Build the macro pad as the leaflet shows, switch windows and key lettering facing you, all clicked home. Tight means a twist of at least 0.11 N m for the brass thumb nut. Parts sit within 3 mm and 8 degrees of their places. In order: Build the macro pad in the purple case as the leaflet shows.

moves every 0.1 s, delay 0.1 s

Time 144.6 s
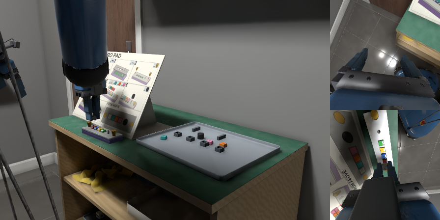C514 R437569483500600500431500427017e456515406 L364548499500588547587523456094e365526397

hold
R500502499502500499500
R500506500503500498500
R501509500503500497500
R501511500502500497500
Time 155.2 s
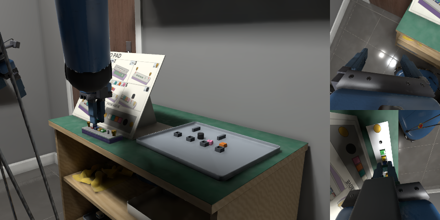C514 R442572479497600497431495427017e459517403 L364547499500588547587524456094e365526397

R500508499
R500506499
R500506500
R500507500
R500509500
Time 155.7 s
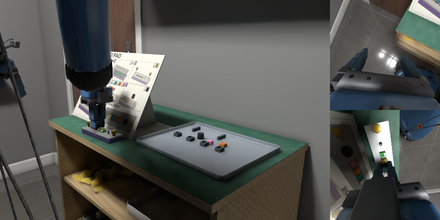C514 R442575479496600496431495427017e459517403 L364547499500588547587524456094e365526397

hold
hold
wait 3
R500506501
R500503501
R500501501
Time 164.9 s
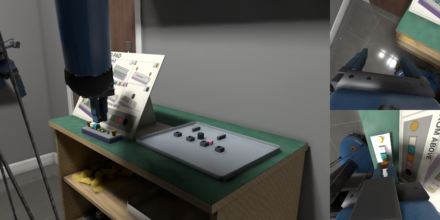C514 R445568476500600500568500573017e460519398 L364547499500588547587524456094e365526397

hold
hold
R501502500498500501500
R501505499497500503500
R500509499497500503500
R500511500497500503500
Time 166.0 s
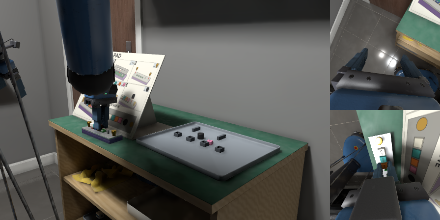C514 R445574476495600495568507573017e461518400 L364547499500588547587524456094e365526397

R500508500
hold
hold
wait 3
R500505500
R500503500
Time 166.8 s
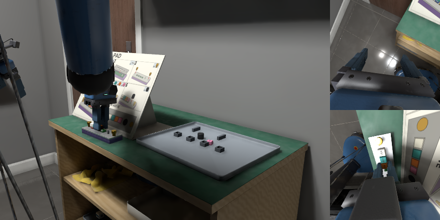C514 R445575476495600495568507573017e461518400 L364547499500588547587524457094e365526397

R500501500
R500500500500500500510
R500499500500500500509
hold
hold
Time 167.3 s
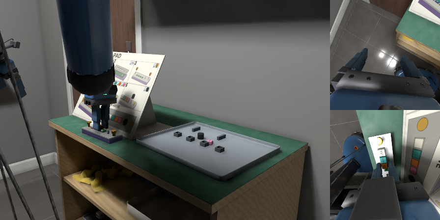C514 R445575476495600495568507573026e461518400 L364547499500588547587523456094e365526397

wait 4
R500493499
R501485499
R505475497504501500500
R511469494509504500500
R523474487518510501500
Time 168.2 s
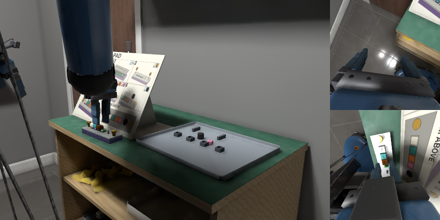C514 R447566475495600500569504572026e462520395 L364548499500588547587523456094e365526397

R535481481526516502500
R545488476528522502500
R552493473527526503500
R558497475518528503500
R561499480507529503500
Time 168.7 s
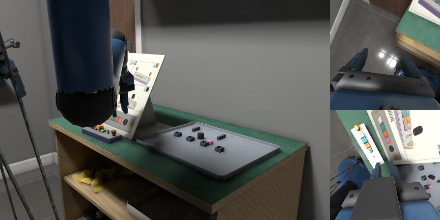C514 R469558463500590544591481538026e466525358 L364547499500588547587523456094e365526397

R563500488502529504500
R564501494501529504500
R565502498498529505500
R565503501493528507500
R563506501484528512500
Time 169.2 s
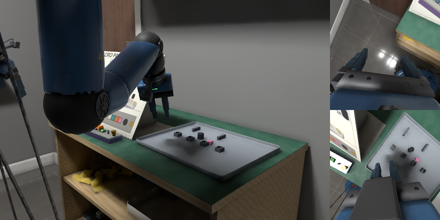C514 R503558459515590541598490486026e467526366 L363547499500588547587523456094e365526397

R560509499475527516500
R554513497475521515500
R546516496481513511500
R531515496489506506500
R517511496
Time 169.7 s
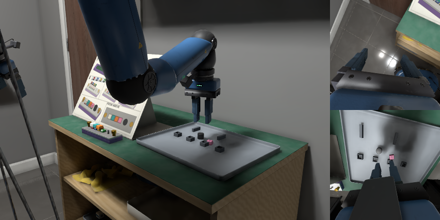C514 R532565458500600502588500452026e486519393 L364548499500588547587523456094e365526397

R507506497
R502501499
hold
hold
hold
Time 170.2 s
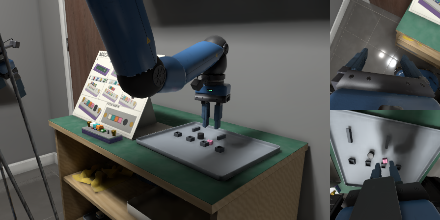C514 R535568457500600500588500452026e487518393 L363547499500588547587523456094e365526397

R500500500
hold
hold
R500504500
R500509500
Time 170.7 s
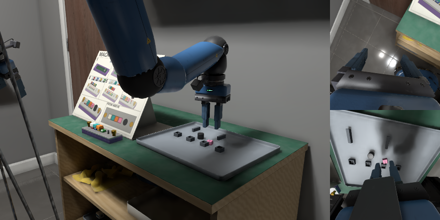C514 R535568457500600500588500452026e487518393 L364547499500588547587523456094e365526397

R500515500
R500520500
R500520500500499500500
R500517500
R500512500500500500500
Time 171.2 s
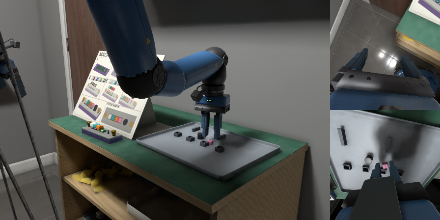C514 R535577457500600500588500453026e487519393 L364547499500588547587524456094e365526397

R500507500
R500503500
hold
hold
R500500500500500500474
hold
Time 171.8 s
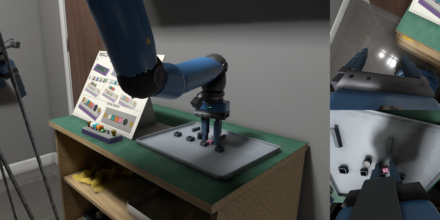C514 R535580457500600500588500452026e487518393 L364547499500588547587524456094e365526397

hold
hold
hold
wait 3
R500493500
R499485500
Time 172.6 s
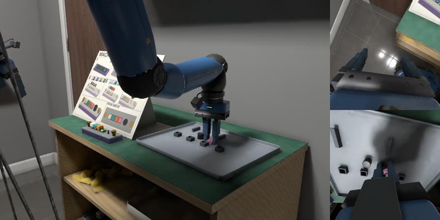C514 R535579457500600500588500452017e487519393 L364547499500588547587524456094e365526397

R497475500502501498500
R493467499506503496500
R484466498512509494500
R474470496518516492500
R462477494524524494500
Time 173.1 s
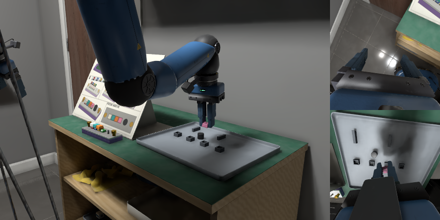C514 R528563457511598516581501441017e478523382 L364548499500588547587524456094e365526397

R452483492528530498500
R446489489525533506500
R443495488518533515500
R441500492512532521500
R440501497509531524500
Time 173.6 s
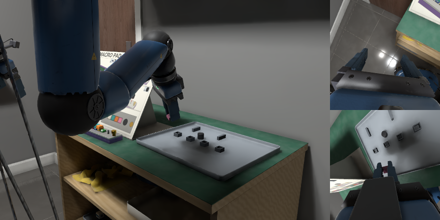C514 R499558451517589543530537412017e462525354 L363547499500588547587524457094e365526397

R441501504507530524500
R444501512504529524500
R449502521497530523500
R453503528488531521500
R455507532479532517500
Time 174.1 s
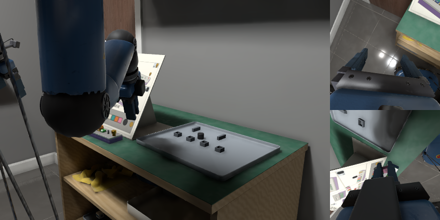C514 R470559459503593536462534414017e466526362 L364547499500588547587524457094e365526397

R457510532473531512500
R461515526476522505500
R467518518483512501500
R477516509491505500500
R487511503
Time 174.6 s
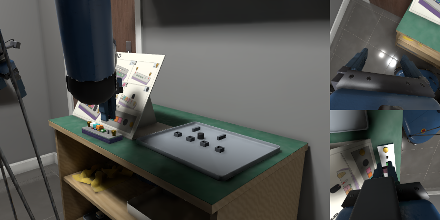C514 R451567472501600500431500427017e462521394 L363548499500588547587523456094e365526397

R494506500
hold
R500501500
hold
hold
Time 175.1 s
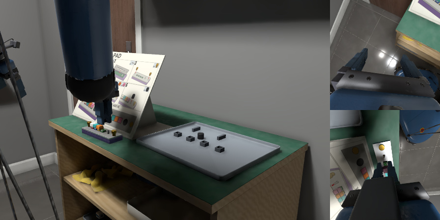C514 R450569472500600500431500427017e462521393 L364548499500588547587523456094e365526397

hold
hold
R500502500498500503500
R500506501495500505500
R501509501493500506500
R500511500493500507500
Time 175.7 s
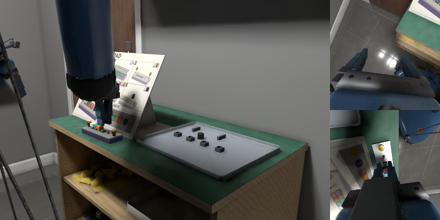C514 R450571472495600495432493427017e462520397 L364547499500588547587524456094e365526397

R500510499
R500508500499500501500
R500507499
R500506500
R500508500
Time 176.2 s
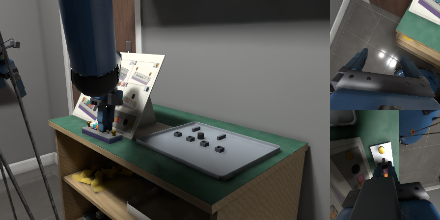C514 R450575472490599490432486428017e463519398 L364547499500588547587524456094e365526397

R500509500
R500509501
hold
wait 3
R500506501
R500503501
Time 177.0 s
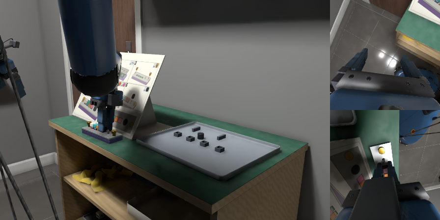C514 R450575472490599490432486428017e463519398 L364547498500588547587524457094e365526397

R500501501
R500500501500500500510
R500499501501500500509
hold
hold
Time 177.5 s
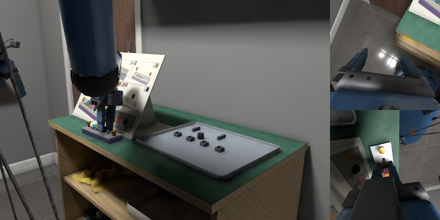C514 R450575472490599490432486428027e463519398 L364547499500588547587524456094e365526397

hold
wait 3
R500493500
R501484500501500500506
R505473498506499500500
R511468495513498499500
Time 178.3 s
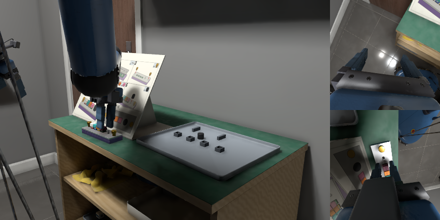C514 R450570472490599492432487427026e463520396 L364547499500588547587523456094e365526397

R523473491524493496500
R535481486533488493500
R547488482532484488500
R555493482526482483500
R561497488515481481500
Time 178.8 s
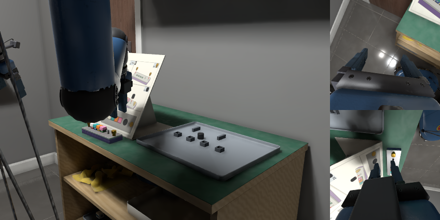C514 R468559465500592538450533420032e466526362 L364547499500588547587523456094e365526397

R565499495504481480500
R566501504497480480500
R565502511493480481500
R564505512481479489500
R562508509469479498500
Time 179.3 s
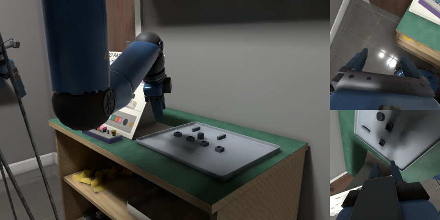C514 R502559465514590541497542409032e469525373 L363547499500588547587523456094e365526397

R556511506468483505500
R548514503474489508500
R534513500484494505500
R519509499494498502500
R508505498
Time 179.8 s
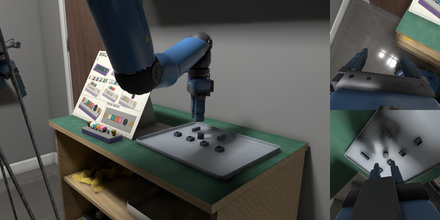C514 R527566468500600500518500402032e487516399 L364548499500588547587524456094e365526397

R502501499
hold
hold
hold
hold
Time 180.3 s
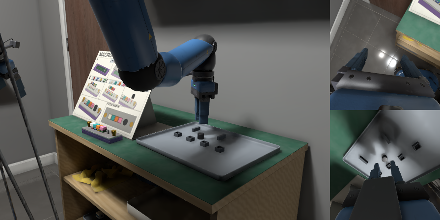C514 R528567467500600500517500402032e487516399 L364547499500588547587523456094e365526397

hold
hold
hold
R500504500499498500500
R500509500499496500500
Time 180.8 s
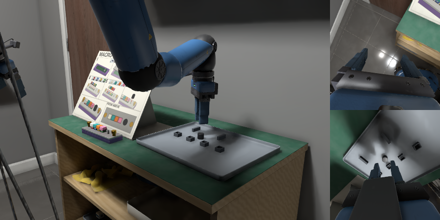C514 R528567467500600500518500402032e487516399 L364547499500588547587523456094e365526397

R500515500500493500500
R500520500500490500500
R500520500500492500500
R500516500
R499511500
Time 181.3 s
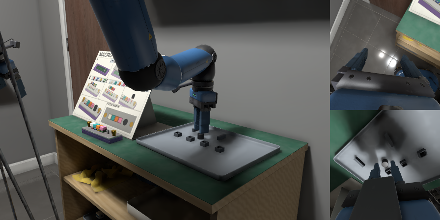C514 R528576467500600499530499405032e487516399 L364547499500588547587524456094e365526397

R499508500
R500504500
hold
hold
R500499500500500500468
hold
